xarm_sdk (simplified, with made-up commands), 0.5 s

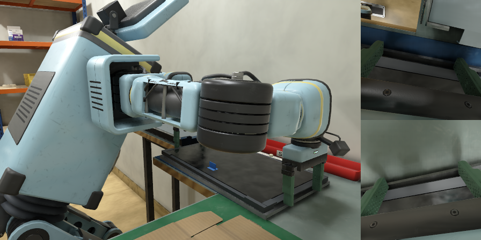R 350 -557 25, -1 -5 -100, -100 9 1, 110. L 393 -88 28, 0 6 -100, 100 -9 0, 110. Base. Camera -221 -806 332, 61 77 -22, 78 -62 -2
right.set_servo_cartesian([350.5, -557.1, 25.4, 179.7, -2.8, -95.0])
right.set_gripper_position(848)
left.set_servo_cartesian([392.9, -88.1, 28.4, -179.8, -3.2, 85.0])
left.set_gripper_position(850)
base.move(0.0, 0.0, 0.0)

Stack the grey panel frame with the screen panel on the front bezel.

right.set_servo_cartesian([352.3, -540.3, 19.4, 179.7, 0.0, -93.2])
right.set_gripper_position(850)
left.set_servo_cartesian([390.9, -102.7, 24.7, -180.1, 0.1, 86.6])
base.move(0.1, -0.1, 0.0)
